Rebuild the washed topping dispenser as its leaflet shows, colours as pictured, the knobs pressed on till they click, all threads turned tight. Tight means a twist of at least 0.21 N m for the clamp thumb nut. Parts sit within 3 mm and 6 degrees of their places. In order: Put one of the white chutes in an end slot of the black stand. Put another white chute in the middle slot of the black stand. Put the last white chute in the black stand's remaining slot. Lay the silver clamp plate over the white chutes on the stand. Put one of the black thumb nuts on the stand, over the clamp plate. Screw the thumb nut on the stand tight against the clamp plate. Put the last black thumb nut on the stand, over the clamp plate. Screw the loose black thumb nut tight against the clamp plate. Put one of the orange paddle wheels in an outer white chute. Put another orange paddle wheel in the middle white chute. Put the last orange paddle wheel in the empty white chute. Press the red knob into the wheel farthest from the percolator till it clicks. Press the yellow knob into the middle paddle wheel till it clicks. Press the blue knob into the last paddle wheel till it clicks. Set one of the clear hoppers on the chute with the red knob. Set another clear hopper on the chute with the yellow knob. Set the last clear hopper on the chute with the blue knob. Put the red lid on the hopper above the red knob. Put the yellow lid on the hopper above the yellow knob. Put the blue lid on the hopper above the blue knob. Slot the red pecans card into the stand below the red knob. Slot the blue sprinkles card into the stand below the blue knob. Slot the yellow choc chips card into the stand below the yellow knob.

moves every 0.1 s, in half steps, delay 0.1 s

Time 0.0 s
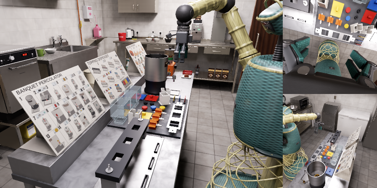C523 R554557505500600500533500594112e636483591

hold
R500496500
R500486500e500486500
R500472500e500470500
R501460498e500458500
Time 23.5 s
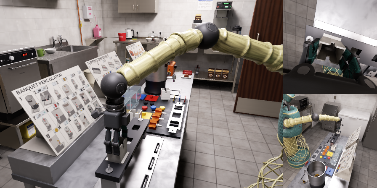C523 R478613397500600500529500596066e570522468

R499502502
hold
R499502502500500500512
hold
hold
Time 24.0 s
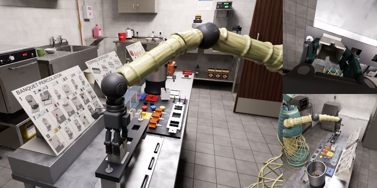C523 R478614398500600500529500596076e570522468

hold
hold
hold
hold
R500486500
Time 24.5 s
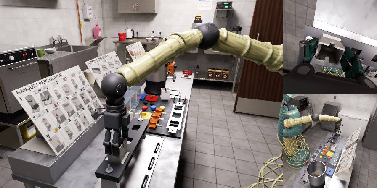C523 R478614398500600500529500596078e570522468

R500470500
R501450502
R504438507
R509432521
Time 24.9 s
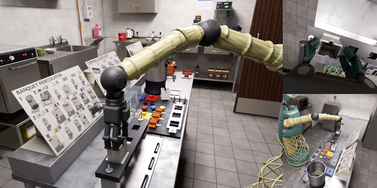C523 R478604398500600500529500596078e572517468

R513436535500498500500e515456537
R521448553e516456556
R527466569500496500500e520454570
R531488585501496498500e521462582
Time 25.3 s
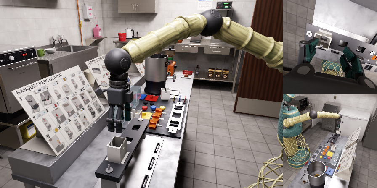C523 R482594409499600500527500596078e576506480

R536504597501496498500e523468591
R538514604501496498500e526474596
R538516604500496500500e528478593
R538516604501496498500e529484591
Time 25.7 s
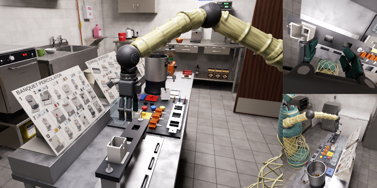C523 R490596431499600500524500597078e582500500

R538516602501494498500e532486588
R537516601e535486584
R538516602501496498488e536490582
R538516602501496498500e538492581
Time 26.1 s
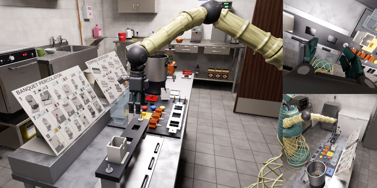C523 R497599450499600500521500598078e587498514

R537516601500496500500e540496580
R537516601500494500500e543498578
R538518604e543500576
R538516602501496498500e544502572
